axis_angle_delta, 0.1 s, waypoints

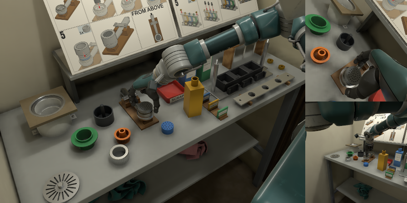R 576 -191 76, 0 1 -100, 98 20 0, 68, tips 15 5 124, 24 88 126, 6 89 126, -10 40 66, -22 39 59. Camera 84 276 680, 53 -54 -66, -73 -68 -3

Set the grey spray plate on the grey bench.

position: -0.1 0.0 0.0; rotation: 0.55 0.04 0.83 0.6; gripper: 4.5; thumb: 0.0 1.2 0.0; index: 0.0 -1.2 0.0; middle: 0.0 -1.3 0.0; ring: 0.0 0.0 0.0; little: 0.0 0.0 0.0
